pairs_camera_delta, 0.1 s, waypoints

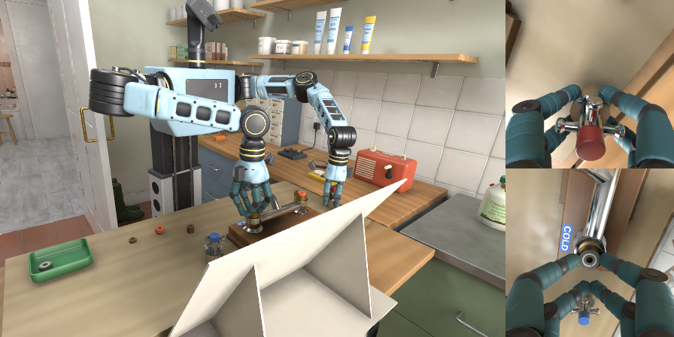R -8 102 703, -4 94 34, 79 24 -57, 20, tips 18 -18 130, 19 18 130, -19 7 130, -19 -6 130. L 266 108 946, -5 94 34, 34 -30 89, 21, tips 18 19 130, 19 -18 130, -19 -17 130, -19 18 130. Base. Camera 446, 5 -94 -34

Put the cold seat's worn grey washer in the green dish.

R: position x=+0 y=+0 z=+0 rotation rx=-0.2 ry=+0.5 rz=+0.3 grip=-15 thumb thumb_x=+0 thumb_y=+3 thumb_z=-1 index index_x=+0 index_y=-6 index_z=-2 middle middle_x=+0 middle_y=-4 middle_z=-2 ring ring_x=+0 ring_y=+4 ring_z=-2 | L: position x=+1 y=+0 z=+0 grip=-15 thumb thumb_x=-1 thumb_y=-15 thumb_z=-5 index index_x=+3 index_y=+26 index_z=-13 middle middle_x=+3 middle_y=+26 middle_z=-13 ring ring_x=+3 ring_y=-26 ring_z=-13 | base forward=+0 left=+0 turn_left=+0.0
